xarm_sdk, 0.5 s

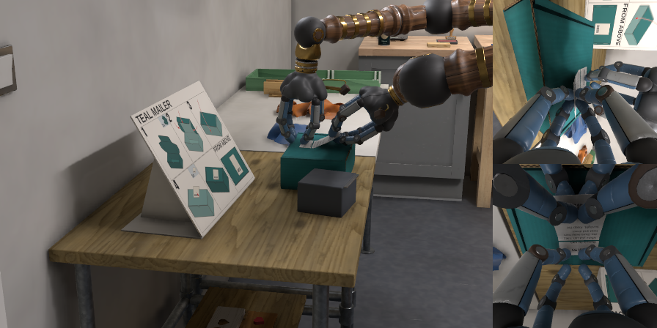R 833 -221 105, 10 -2 -99, 71 70 6, 29, tips 0 -24 179, 23 -1 179, 0 24 179, -24 0 179. L 728 -216 115, 81 -1 -59, 42 70 57, 7, tips 0 14 178, 11 0 177, -1 -13 177, -13 1 176. Base. Camera 556 1637 600, 21 -93 -29, -98 -22 -2
right.set_servo_cartesian([832.6, -220.6, 105.1, 176.8, 5.0, 134.3])
right.set_gripper_position(126)
right.move_thumb(0.0, -24.3, 178.8)
right.move_index(23.0, -0.6, 178.6)
right.move_middle(-0.2, 24.3, 179.1)
right.move_ring(-24.4, 0.2, 179.0)
left.set_servo_cartesian([728.3, -216.1, 114.7, 135.9, 34.9, 119.9])
left.set_gripper_position(31)
left.move_thumb(0.0, 13.8, 177.8)
left.move_index(11.4, -0.4, 177.3)
left.move_middle(-0.8, -12.9, 177.5)
left.move_ring(-13.5, 1.2, 176.3)
base.move(0.0, 0.0, 0.0)

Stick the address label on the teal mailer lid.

right.set_servo_cartesian([832.9, -221.0, 98.7, 176.6, 5.3, 134.3])
right.set_gripper_position(140)
right.move_thumb(0.0, -27.7, 180.4)
right.move_index(30.0, 0.4, 181.6)
right.move_middle(-0.2, 24.7, 179.3)
right.move_ring(-24.8, 0.2, 179.2)
left.set_servo_cartesian([728.5, -215.6, 114.5, 135.9, 34.8, 120.0])
left.set_gripper_position(56)
left.move_thumb(0.0, 16.8, 177.8)
left.move_index(15.8, 0.5, 177.1)
left.move_middle(-0.8, -15.9, 177.5)
left.move_ring(-13.7, 1.2, 176.2)
